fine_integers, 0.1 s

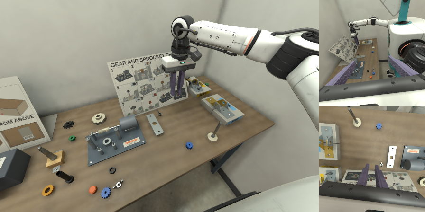R 556 -232 1025, -1 0 -100, -5 100 0, 22. L 222 280 1244, 22 -86 -46, -97 -24 -2, 128. Base. Head -17 43. Camera 149 -24 1360, 69 -22 -69, -30 -95 0
55637,-23239,102497,847,-31319,17,2247,22232,28047,124438,17590,-13947,10907,12800,0,0,0,-3017,7575

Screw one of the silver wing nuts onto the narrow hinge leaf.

55630,-23271,102505,832,-31328,41,2247,22222,28033,124451,17584,-13950,10914,12800,0,4,861,-3012,7575
